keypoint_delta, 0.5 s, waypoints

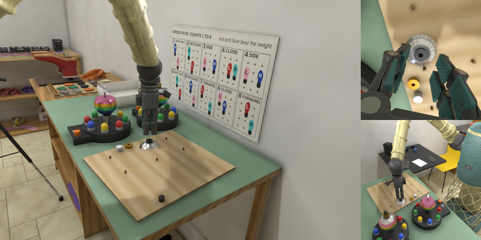R -98 398 846, 0 100 1, 24 1 -97, 43. Camera 1305, 2 39 92, 100 -5 0

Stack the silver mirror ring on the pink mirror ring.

R499545501501500500501499500
